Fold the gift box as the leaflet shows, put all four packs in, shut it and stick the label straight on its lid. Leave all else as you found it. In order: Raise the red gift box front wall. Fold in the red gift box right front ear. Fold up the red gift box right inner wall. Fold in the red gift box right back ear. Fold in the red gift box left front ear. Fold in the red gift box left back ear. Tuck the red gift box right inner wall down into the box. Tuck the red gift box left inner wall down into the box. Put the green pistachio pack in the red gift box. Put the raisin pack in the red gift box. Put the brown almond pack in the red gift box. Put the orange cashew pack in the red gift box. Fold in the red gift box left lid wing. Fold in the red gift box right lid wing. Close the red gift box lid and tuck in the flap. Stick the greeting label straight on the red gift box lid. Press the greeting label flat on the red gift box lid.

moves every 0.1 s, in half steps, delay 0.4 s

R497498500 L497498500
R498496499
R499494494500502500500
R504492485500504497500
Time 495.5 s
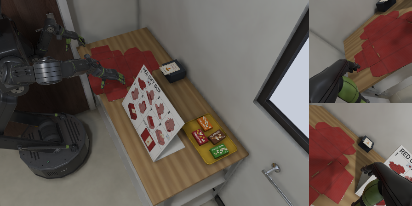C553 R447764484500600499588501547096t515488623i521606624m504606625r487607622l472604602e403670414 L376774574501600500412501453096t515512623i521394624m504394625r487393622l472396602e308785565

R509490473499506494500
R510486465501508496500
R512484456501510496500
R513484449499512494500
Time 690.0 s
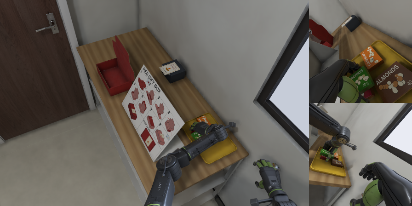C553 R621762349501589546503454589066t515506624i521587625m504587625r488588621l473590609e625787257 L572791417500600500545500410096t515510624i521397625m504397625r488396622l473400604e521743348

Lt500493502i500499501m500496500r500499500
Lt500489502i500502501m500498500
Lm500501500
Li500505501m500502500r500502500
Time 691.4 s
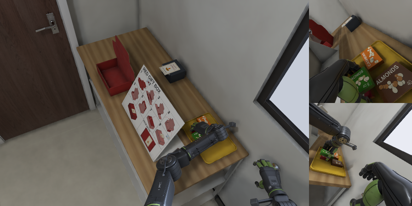C553 R621762349501589546503454589066t515506624i521587625m504587625r488588621l473590609e625787257 L573790416500600500545500410081t516500626i521404626m504403625r487404621l472406607e520742348

L506454454500510500500
L506460441499520502500e465502505
L508468429499530502500e456506503
L507472421500534500500t499492500
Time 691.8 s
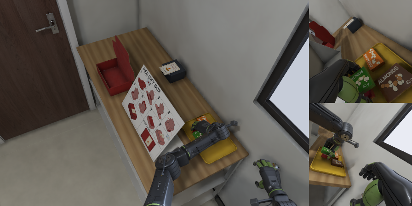C553 R621762349501589546503454589066t515506624i521587625m504587625r488588621l473590609e625787257 L573783414501600501544500410081t516500626i521404626m504403625r487404621l472406607e518742349

L507474418498536499500
L500476418497538500500m500502500
L485482423500538500500t499491501l500501501
L469490426498540499500i500506500m500503500
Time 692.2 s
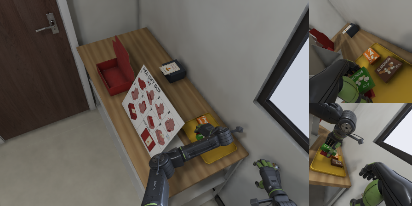C553 R621762349501589546503454589066t515506624i521587625m504587625r488588621l473590609e625787257 L575776400500600501528501404081t516500626i521404626m504403625r487404621l472406607e509744349

L458492428497542500500e421506490
L453494428499542502500i500505500r500503501e418500487
L451496430500542500500m500502500e417500482
L451496430498542499500t500490501e415498478
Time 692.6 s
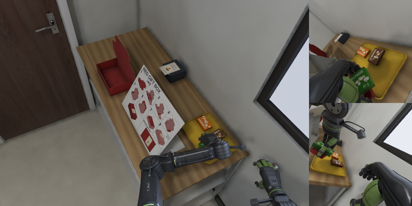C553 R621762349501589546503454589066t515506624i521587625m504587625r488588621l473590609e625787257 L573772383500600501500501400081t515500625i521405626m504404625r487404621l472406607e498747348

L451494430497542500500r501501500
L462494441497534500500
L481498469
L496498492500504500500
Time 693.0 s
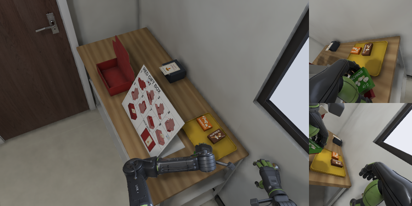C553 R620762349501589546503454589066t515506624i521587625m504587625r488588621l473590609e625786257 L563771368501600501469501405081t515500625i521405626m504404625r487404622l472407608e479747344

hold
hold
hold
hold
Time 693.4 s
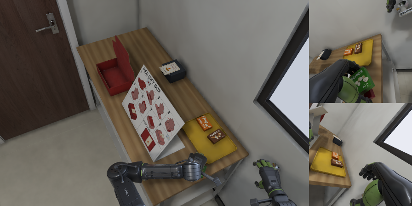C553 R620762349501589546503454589066t515506624i521587625m504587625r488588621l473590609e625787257 L556770358501600500451500413081t515500625i521405626m504404625r488404622l472407608e471746341

L501498498
hold
hold
hold
hold
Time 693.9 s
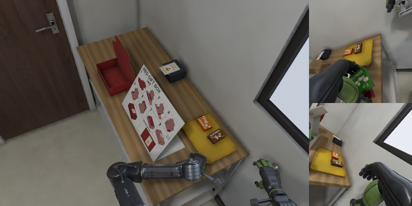C553 R620762349501589546503454589066t515506624i521587625m504587625r488588621l473590609e625787257 L556770358500600500451500413081t515500625i521405626m504404625r488404622l472407608e471746342

B500500507
B501501522
B501502538
B501502552
B502502561
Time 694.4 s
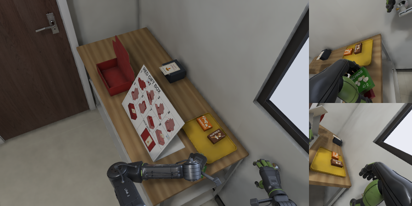C553 R620762350501589546503454589066t515506624i521587625m504587625r488588621l473590609e625787257 L556771358500600500452500412081t515500625i521405626m504404625r488404622l472407608e470746341

B502502567
B502503568
Lt501490501r499502500 B502503564
B502502556
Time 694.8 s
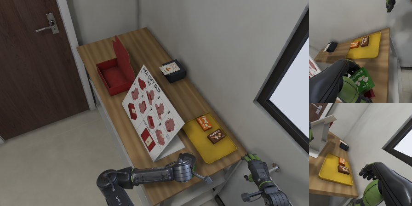C553 R604762359494589546490454588066t515506624i521587625m504587625r488588621l473590609e623787269 L540771359500600500465500406081t515500625i521405626m504404625r488404622l472407608e458746329

B501501545
B501501530
B500501514
hold
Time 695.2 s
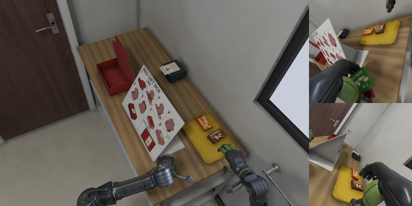C553 R581762369486589544473454584066t515506624i521587625m504587625r488588621l473590609e617787284 L518771356501600500484500401081t516500625i521405625m504404625r487404622l472407608e444746311

hold
hold
hold
hold
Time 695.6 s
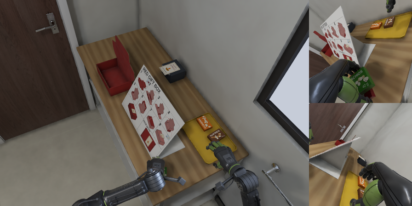C553 R574762370483589543468454583066t515506624i521587625m504587625r488588621l473590609e615787288 L512771354501600500490500401081t516500625i521405625m504404625r487404622l472407608e440746304

hold
R514514540491494495500t500501500i500499500m500499500r500498500
R527528584480490489500 Lt499491500i500506501r501502500
R536534601477488487500r500499500
R538534600477486487500
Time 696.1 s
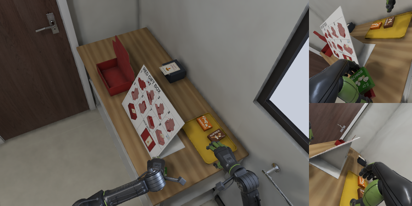C553 R575762370483589543468454583066t515506624i521587625m504587625r488588621l473590609e615787287 L512771354500600500490500401081t516500625i521405625m504404625r487404622l472407608e440746305

R540534594476486486500
R545534590476486486500
R548536590477486484500
R545536585477486484500
